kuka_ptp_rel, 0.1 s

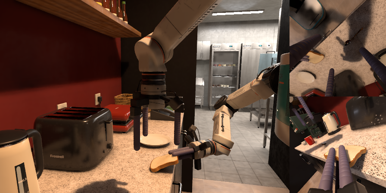R joints 43 54 87 130 -73 54 67, 504 -2 50, 80 60 -1, 56 -73 40, 13. L joints 155 18 17 112 -13 -60 16, 545 207 181, 0 0 -100, 48 88 0, 116. Torso joints 778. Camera 446 765 382, 21 -97 -14, -98 -21 0

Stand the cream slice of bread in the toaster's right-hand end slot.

R: PTP_REL {A1 1.18, A2 -0.21, A3 2.74, A4 1.84, A5 5.62, A6 3.05, A7 -0.98}
R: GRIP(12.7)
L: PTP_REL {A1 0.14, A2 0.01, A3 0.03, A4 -0.03, A5 0.12, A6 -0.19, A7 0.03}
SET_torso({t1 -1.3})
